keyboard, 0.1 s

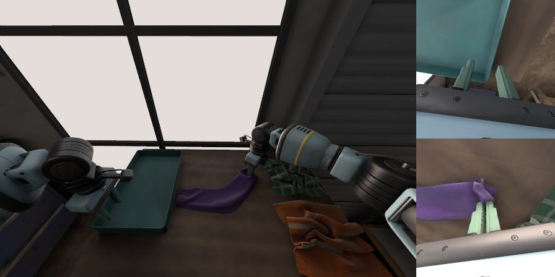R 194 507 404, -7 100 -6, 66 9 75, 5. L -288 420 200, -1 100 -1, -3 -1 -100, 40. Base. Head 0 38. Camera 551, 0 61 79, 100 0 0

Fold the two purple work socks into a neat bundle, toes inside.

R> a1 r1 x5
